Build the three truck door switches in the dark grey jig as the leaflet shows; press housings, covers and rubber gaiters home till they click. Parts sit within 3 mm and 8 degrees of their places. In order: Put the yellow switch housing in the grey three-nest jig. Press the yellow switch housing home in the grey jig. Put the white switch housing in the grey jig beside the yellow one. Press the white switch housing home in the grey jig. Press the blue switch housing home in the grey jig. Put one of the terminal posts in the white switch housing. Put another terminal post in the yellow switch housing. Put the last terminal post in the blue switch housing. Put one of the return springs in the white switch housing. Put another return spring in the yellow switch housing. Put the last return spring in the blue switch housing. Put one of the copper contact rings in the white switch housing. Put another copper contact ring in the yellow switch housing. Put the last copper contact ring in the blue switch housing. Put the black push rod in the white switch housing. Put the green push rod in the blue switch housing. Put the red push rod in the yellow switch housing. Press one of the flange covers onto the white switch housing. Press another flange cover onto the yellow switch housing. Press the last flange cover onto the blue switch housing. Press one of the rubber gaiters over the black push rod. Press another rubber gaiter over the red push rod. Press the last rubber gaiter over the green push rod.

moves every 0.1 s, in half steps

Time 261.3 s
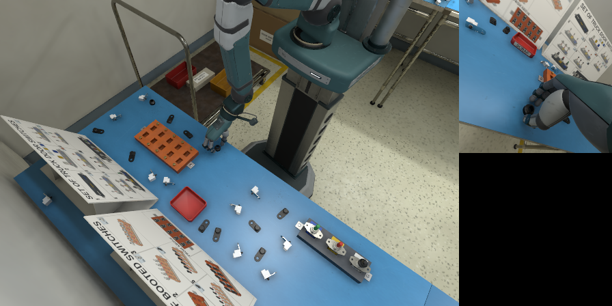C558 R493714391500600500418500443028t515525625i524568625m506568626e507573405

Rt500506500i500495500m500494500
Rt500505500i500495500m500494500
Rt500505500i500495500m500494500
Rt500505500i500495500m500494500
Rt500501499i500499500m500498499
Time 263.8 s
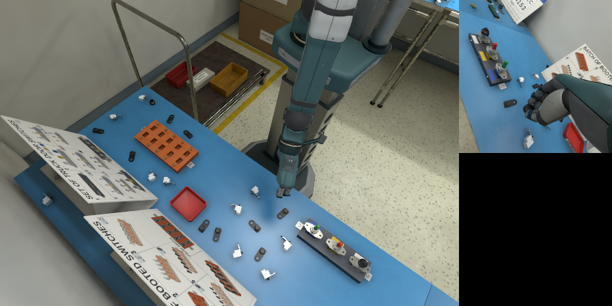C558 R548689334500600501478501403010t515534624i524560625m506559625e556552387

R593488407499476498500
R593488407499476498500
R593488407497478500500
R593490407497480500500
R590496412500482500500
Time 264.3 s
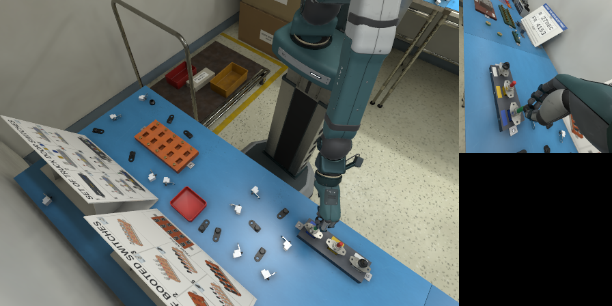C558 R572686310500600500499500400010t515534624i524560625m506559625e569557382

R580504420500484500500
R559516442499490498500
R535526467499496498500
R515518487
Rt500503499i500498500m501499500
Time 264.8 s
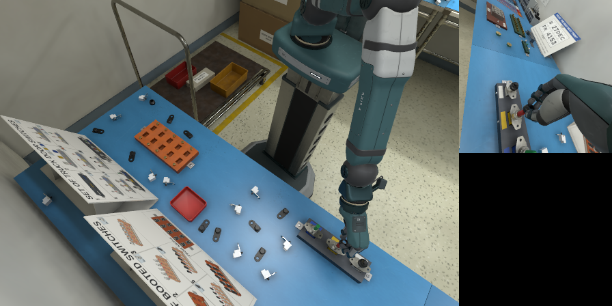C558 R585690296500600501507501400010t515534624i524560625m506559625e576565376

hold
hold
R500512503
R499524506
R498530504
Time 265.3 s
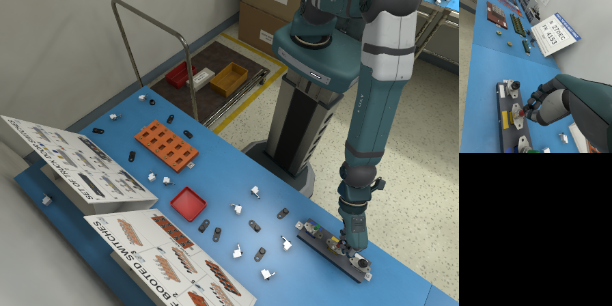C558 R585693297500600500507500400010t515534624i524560625m507559625e576567375

R500532500
R500534500
R501532502
R500526500
hold
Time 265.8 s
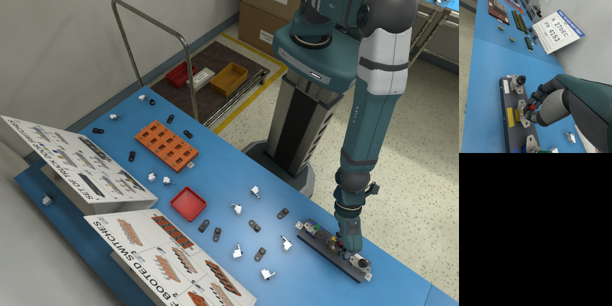C558 R585700297500600500507500400012t514532625i524560625m507560626e576573372

R498502501
Rt502506498i499498499m499497499
Rt502509498i499497499m499496499
R500510500t502514496i498494498m499493498
R500516500t502515496
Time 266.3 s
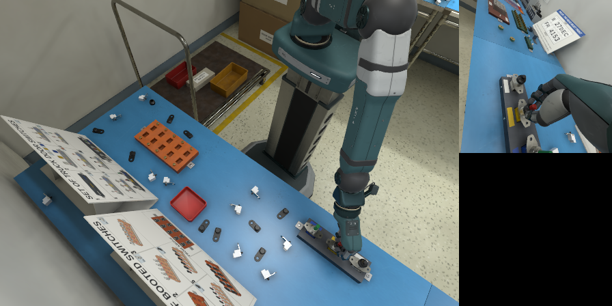C558 R585700297500600500507500400012t515533624i524560625m506560626e576573372

R500524503500498500500t502516495i499493498m500493497
R500530503t503517495
Rt502515495m500492496
R501528502503500500500t502511497i499496499m500495498
Rt501508498i499497499m500496498
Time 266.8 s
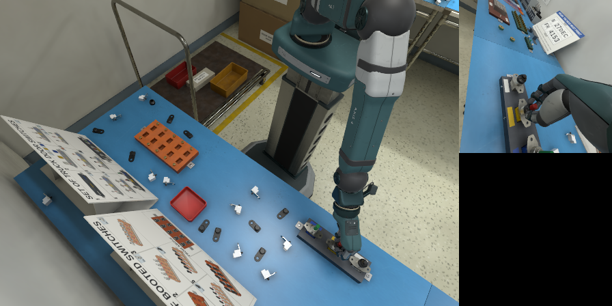C558 R585701297500600499507499400013t514532624i525560625m506560625e576574371

hold
R500518500
R500500500t501512497m500494498
R500490503t501514496i498494498
R500488500t501515496m500493498
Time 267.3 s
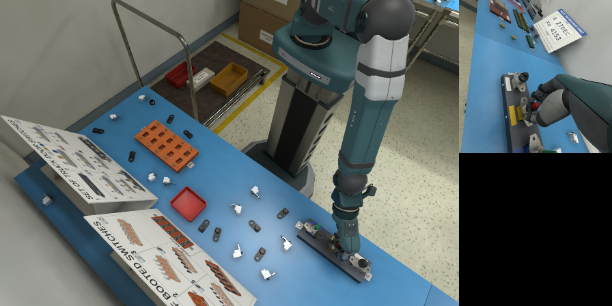C558 R585703297500600500507500400016t515531625i525562626m506561626e576575371

R500486500t501515496i498492498m500492497
R500486500t501516496m500491497
Rt501517495i499491497m500490496
Rt501517495i498490497m500489495
Rt501519494i498490497
R500498503
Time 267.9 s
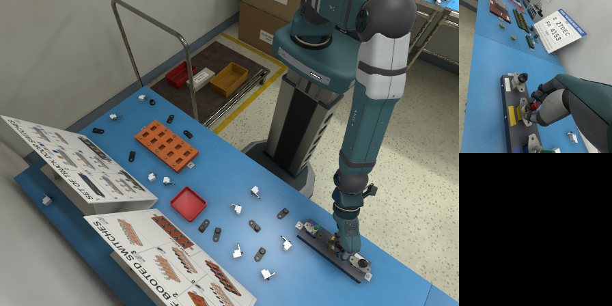C558 R585702297500600500507500400016t515531625i525562626m507561627e576574371

Rt501521493i498489496m499488494
hold
Rt501523492i497488496m499487494
R498498501
Rt502525491i497487496
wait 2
Rt501524492i498488496
Rt500512497i499494498m500494497
Rt500499500i499500500m500501500
Rt500498500i499503500m500502500
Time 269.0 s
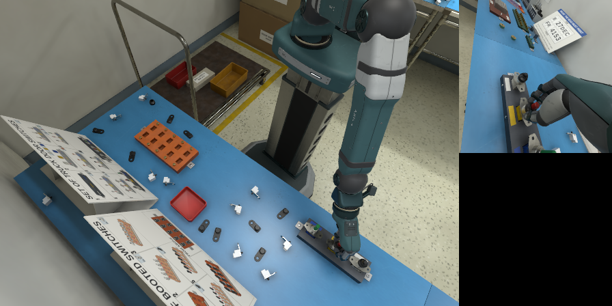C558 R585702297500600500507500400017t515530625i525563626m506562626e576574371

Rt500496500i499504500m500504500
Rt500492499i500508499m500509499
R501500502t500494499m500507499
Rt500497499i500503499
Rm501500500
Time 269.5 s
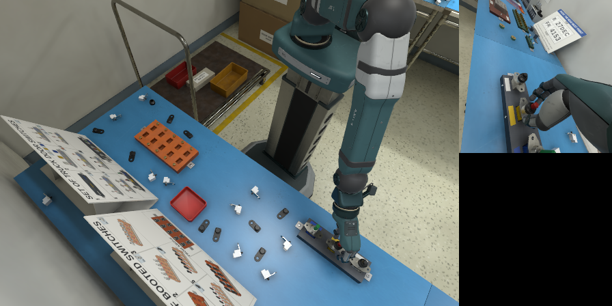C558 R585702297500600500507500400032t515523624i524571625m506570625e576574371

R500486500t500501500i500499500m500499500
R500462500i500499500
R495446506
R485446513500502500500
R461460535500506500500
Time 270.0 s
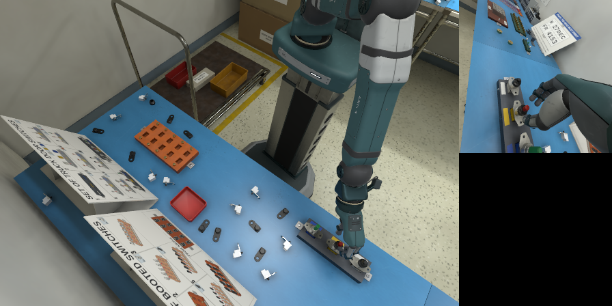C558 R584692299500600500507500400031t515524624i524570625m506569625e575566375

R433474564501510502500
R411488582501514502500
R401496592500518503500
R399502593500518503500
R398506591502520503500
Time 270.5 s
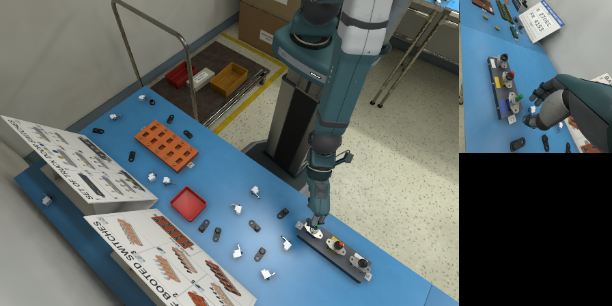C558 R562689319498600499493499400030t515524624i524570625m506569625e564555383

R397506593502522503500
R397506593502524503500
R395506594501526504500
R395508594501526504500
R395508594502528503500
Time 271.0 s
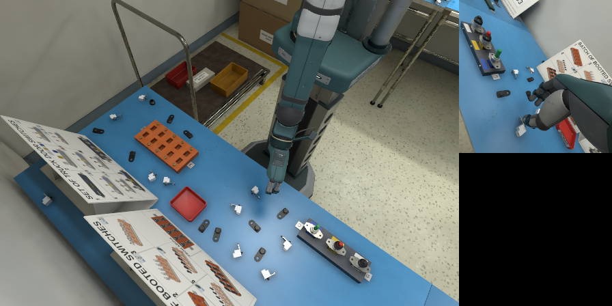C558 R535690344495600500471499404030t515524624i524570625m506569625e549552389

R395506594502530503500
R393506595502532503500
R393506595502534503500
R393506595502534503500
R395506597502534503500
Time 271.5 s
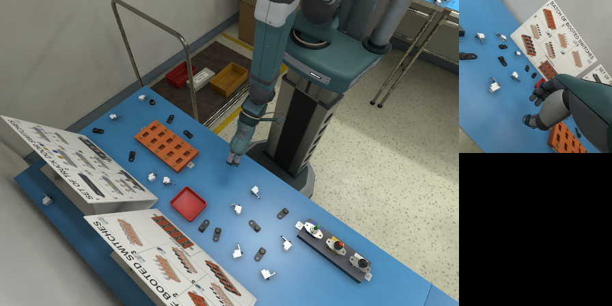C558 R509692368494600503444500417030t515524624i524570625m506569625e531552400

R393506598502534503500
R393508598502534503500
R393508598502534503500
R393506598504532502500
R394506599504532502500
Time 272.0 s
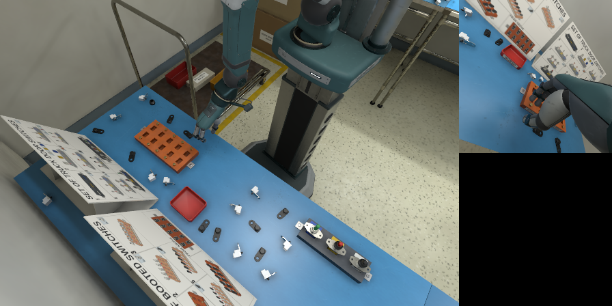C558 R482694392494600507422500438030t515524624i524570625m506569625e515554415

R394506599502530503500
R393506598502528503500
R394506599504526502500
R396506598504524502500
R396506598504524502500
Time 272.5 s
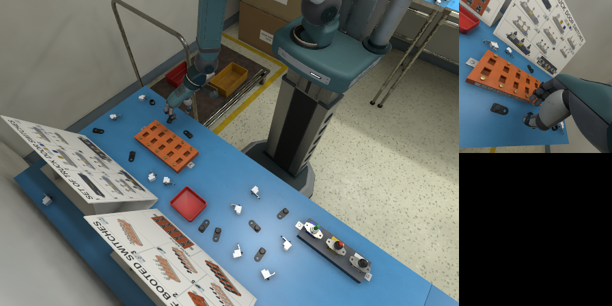C558 R456695417495599511408500460030t515524624i524570625m506569625e505557432

R397508600504522502500
R399508599504520502500
R399512596504518502500
R401518592504516502500
R421524575503512500500
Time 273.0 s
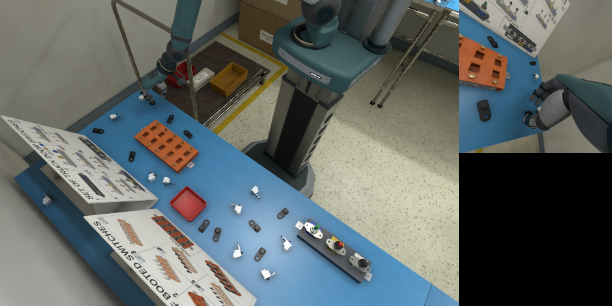C558 R429698442497599514403500477030t515524624i524570625m506569625e497567446

R447530553503508500500
R474524529
R490510510
hold
hold
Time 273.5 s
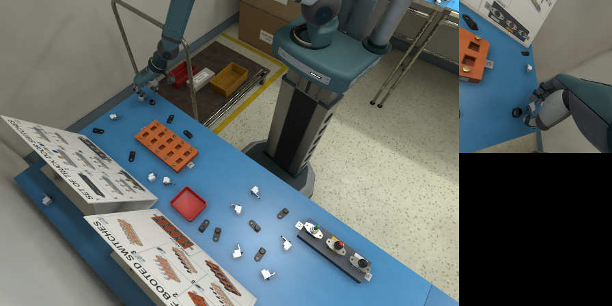C558 R422703449497599516402500480030t515524624i524570625m506569625e493573450

R501504502
R498524501
R498542501
R497548500
R500546500
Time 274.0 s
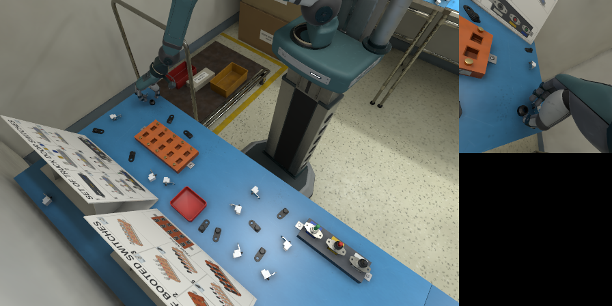C558 R421710449497599516402500480030t515524624i524570625m506569625e491579450

R502528499
hold
hold
hold
Rt500505500i500495500m500495500
hold
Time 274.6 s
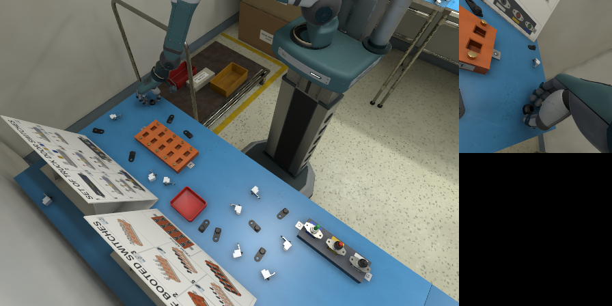C558 R422714449497599516402500480028t515525624i524569625m506568625e490582450

Rt500505500i500495500m500495500
Rt500504500i500495500m500495500
Rt500504500i500495500m500495500
Rt500504500i500495500m500495500
Rt500502500i500499500m500495500
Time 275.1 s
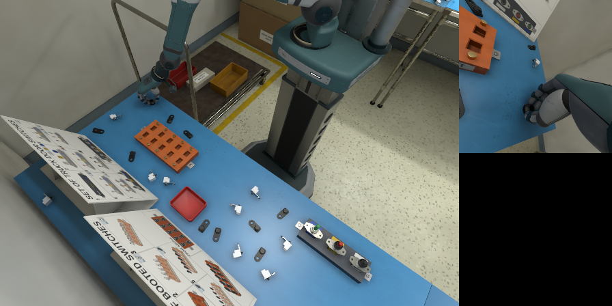C558 R422713449497599516402500480015t515531625i524561626m506560626e490582450

Rt500501500i500499500m500499500
Rt500505499i499497499m500499499
Rt500506498
R500490500m500498499
R500472500t500504499m500497499
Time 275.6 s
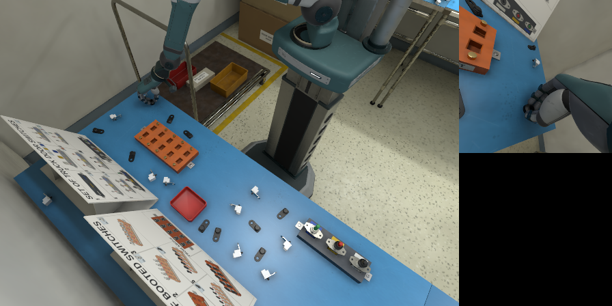C558 R422713449497599516402500480011t515533624i524560625m506559625e490581450

R500454500
R503444498
R521446482500496500500
R549456455500492500500
R573466430500486500500
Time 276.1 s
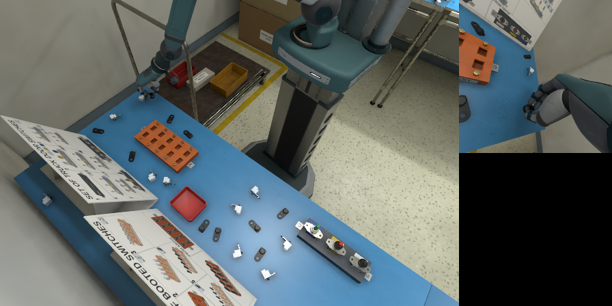C558 R426700445496599516403500477011t515533624i524560625m506558625e495569447

R589476415500482500500t500504499
R596484408499480498500i500497499
R599488405499476498500t500505499
R598490404500474500500
R600492403499474498500
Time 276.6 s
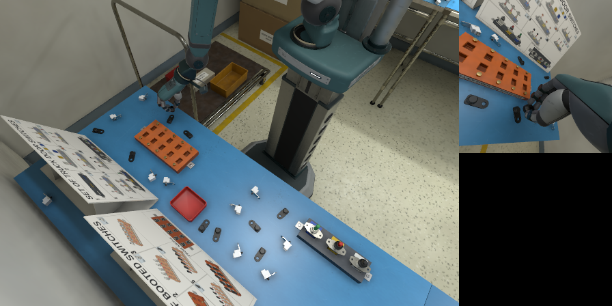C558 R451695421493599515409499458010t515534624i524559625m506558625e504558434

R601492401499472498500
R601490401499470498500
R600490403499468498500
R600492400499466498500
R600492400499464498500
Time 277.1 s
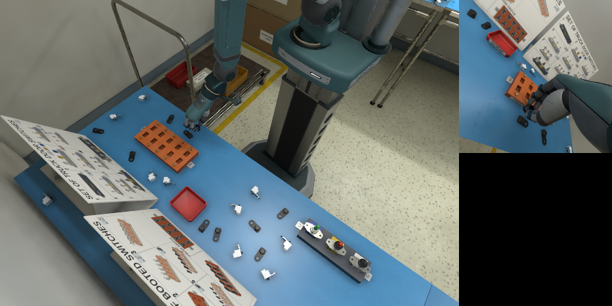C558 R478692397489599512424500435010t515534624i524559625m506558625e514553418

R602490399499462498500
R603490400499462498500
R605492399499462498500
R605492399499462498500
R604492402499462498500
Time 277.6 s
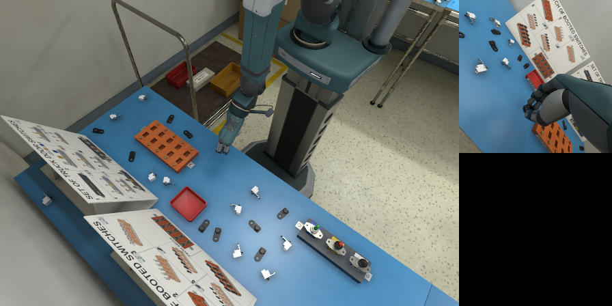C558 R504690372486599508451500413010t515534624i524559625m506558625e530550403

R604490402499462498500
R605490399499462498500
R605490399499464498500
R606490401499464498500
R606490401499466498500
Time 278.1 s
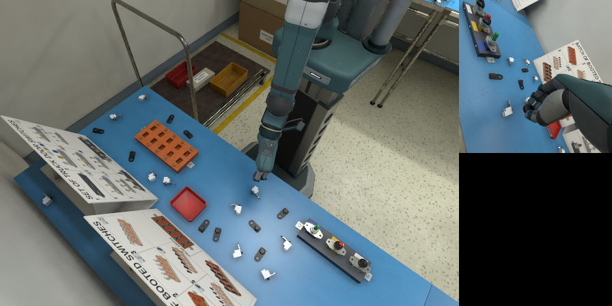C558 R530687347484599503482500402010t515534624i524559625m506558625e548549393

R607490402499468498500
R607492402499470498500
R607492402499472498500
R604494402499474498500
R602500406499476498500
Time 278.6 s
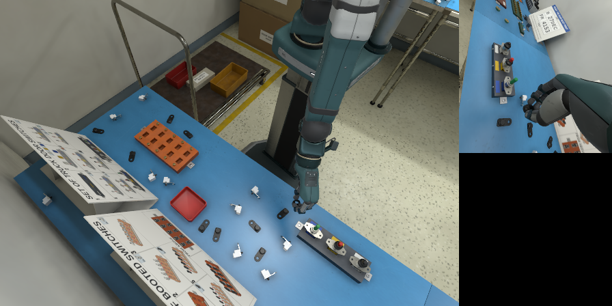C558 R557685322484599499509501400010t515534624i524559625m506558625e563552386

R587510422499480498500
R562522445499488498500
R535522470499494498500
R516512488
hold
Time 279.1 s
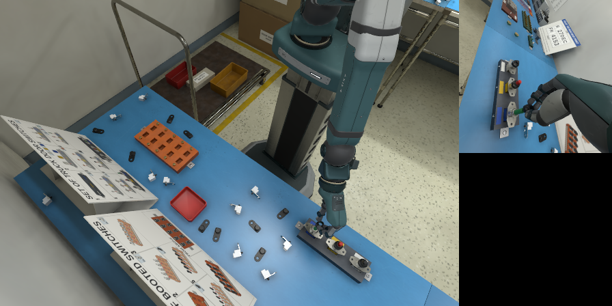C558 R570689309485599497519500402010t515534624i524559625m506558625e570559380

hold
hold
R500512500
R501524502
R500534500
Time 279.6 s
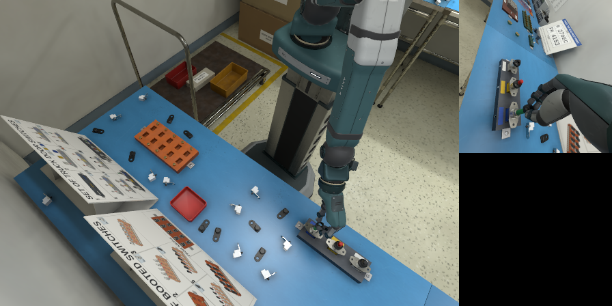C558 R571691309485599497519500402010t515534624i524559625m506558625e570561379

R500538500
R500540500
R500542503
R500538503
R500514497
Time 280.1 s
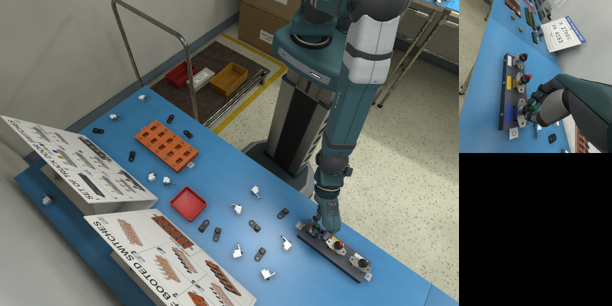C558 R571700309485599497519500402012t514532625i524559625m506557625e570567375

hold
hold
R500510500t502507498i499496499m500497498
R500518500
R500522500m500497499
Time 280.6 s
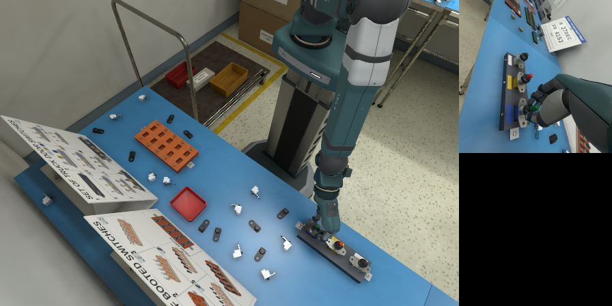C558 R571701309485599496519499402012t513530625i524559625m506557624e570568374

R501528502t503509498i499497500m500498500
hold
hold
R501524504t503513498i499497499
R501524504503500500500t504514497i499496499
R501522504
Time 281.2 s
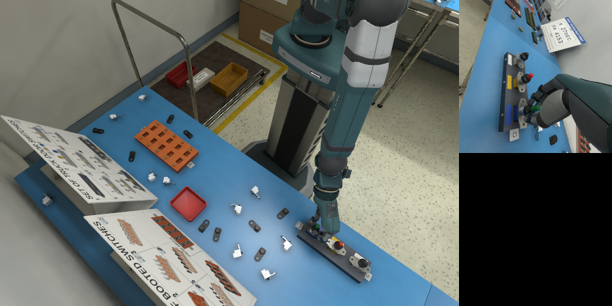C558 R571701308484599495520499402015t512527625i523559626m506556622e570569374

R501514504t504517496i500495498m500498501
R501506504
R501502504t504518495m500497500
R501498502i498493497m500496499
Rt503510497i498494498m500497499
